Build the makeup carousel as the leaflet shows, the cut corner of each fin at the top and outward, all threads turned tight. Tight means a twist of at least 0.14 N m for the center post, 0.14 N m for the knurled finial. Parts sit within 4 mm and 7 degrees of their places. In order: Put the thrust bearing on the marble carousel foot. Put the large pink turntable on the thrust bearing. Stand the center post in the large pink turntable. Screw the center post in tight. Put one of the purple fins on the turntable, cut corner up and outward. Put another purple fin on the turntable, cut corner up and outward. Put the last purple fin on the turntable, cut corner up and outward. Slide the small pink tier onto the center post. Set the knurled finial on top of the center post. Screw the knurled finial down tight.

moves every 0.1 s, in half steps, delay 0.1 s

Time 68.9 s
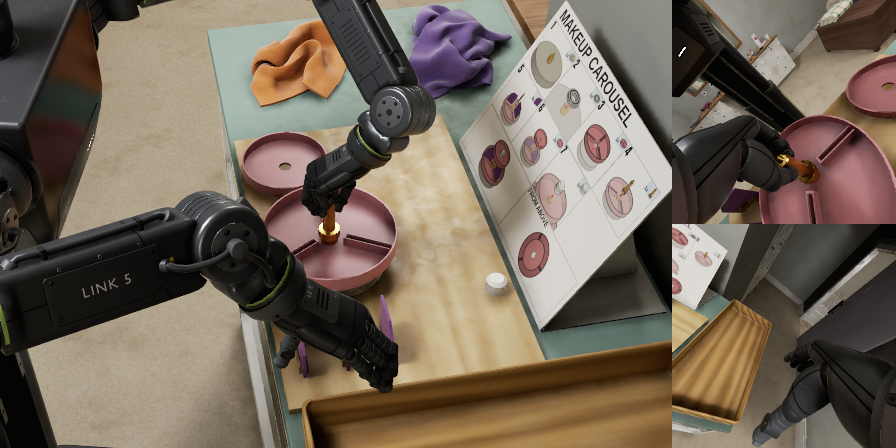C545 R500706411500600500600500493081t513490603i518589604m503590605r489590602l476588586e409658378 L497770532499600500600501506010t512473604i519450606m504451606r491464547l482465543e482689581

hold
hold
Lt500488497i500508498m501507497
Lt500498500i500501500m500501500
Lt500501500i500499500m500499500
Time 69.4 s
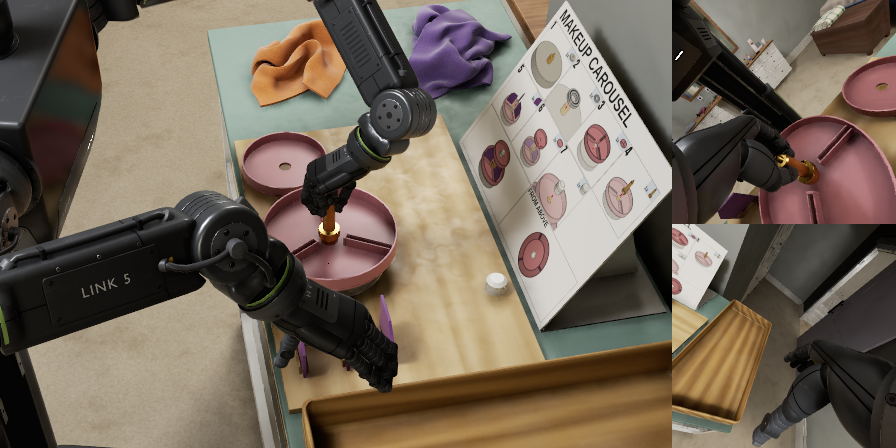C545 R500706411500600500600500493081t513490603i518589604m503590605r489590602l476588586e409658378 L497769532499600500600501505011t512474605i520450606m504451606r491464547l482465543e482689580

Lt500501500i499498500m499498500
L497500502t500502499i499498499m500498499
L498500501499492498500t500502499i499498499m500498499
L498500501499452498500t501505500i500494500m500493500r500501502l500500501e487496527
L498500501500408500500m501494500r500502503l500501502
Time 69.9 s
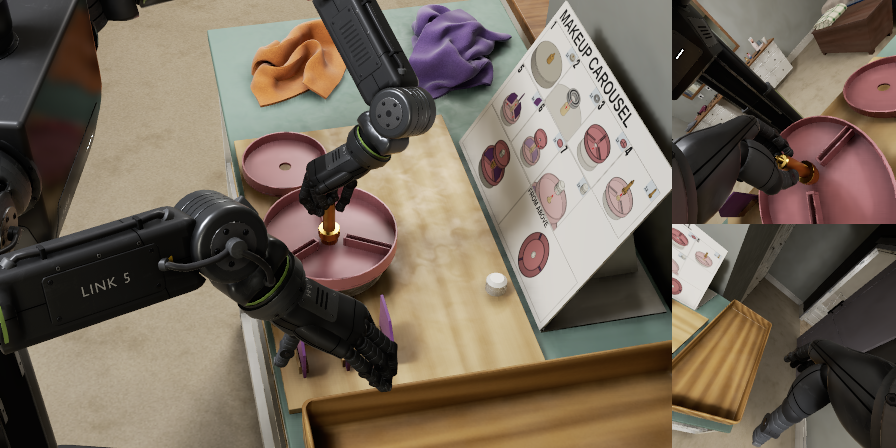C545 R500706411500600500600500493081t513490603i518589604m503590605r489590602l476588586e409658378 L497769532500600500599500513018t512477604i518446605m503446605r491464548l482465543e481689582

L497500502500378500500t501502500i501496500r500502506l501502505e452516588
L498500504500366500500l500501503e437530602
L498498504500362500500m501500500r500500503
L498498504498360501500r500500502l500500501
L498496501497364499500r500500502e426502578
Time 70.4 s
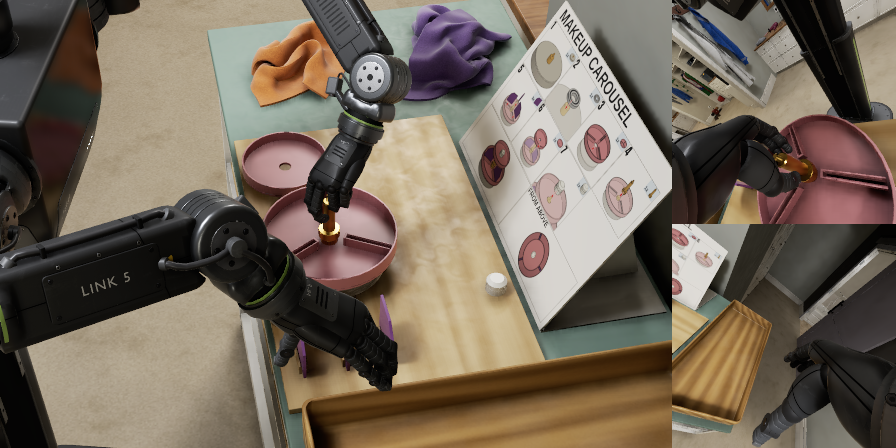C545 R500705411500600500600500493081t513490603i518589604m503590605r489590602l476588586e409658378 L497770532500600502545499589024t513479604i519442605m505442605r491466553l482467547e469692602

L498498501499370498500t500500501e432506565
L497496499499380498500l500500501e442506551
L496496498496390498500r500500501l500500501e454514539
L495496496496398498500l500500501
L495498496496394498500l501500501
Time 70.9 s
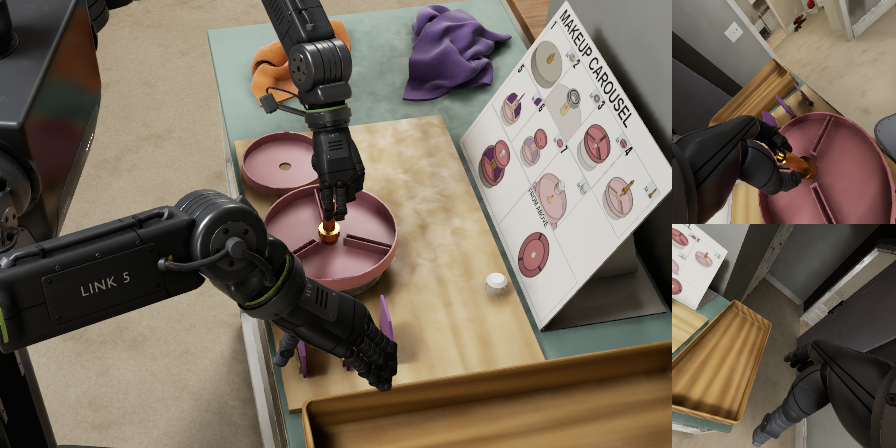C545 R500705411500600500600500493081t513490603i518589604m503590605r489590602l476588586e409657378 L497770533499600502459498591024t513479605i519442605m505442605r491466555l482467548e457694612

L499498498498386497500l501500501
L502496499500376496500
L503494498498368494500l500500501
L502494499498378494500e553542452
L501496497500398496500e563520443
